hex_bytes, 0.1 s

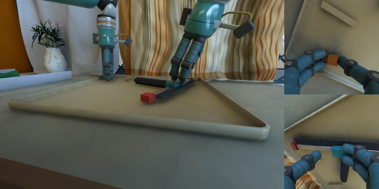R 107 36 316, -13 92 36, -61 21 -76, 37, tips 0 -27 146, 12 26 147, -12 26 147. L -122 58 436, -5 100 0, 22 1 -97, 20, tips 0 18 145, 12 -18 146, -12 -19 146. Base. Head 0 16. Camera 81, 0 28 96, 100 0 0

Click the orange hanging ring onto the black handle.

8008008008008008009F58008008008008008008008008007F78298007FD801761F56800800800800800800800800800800800800800800
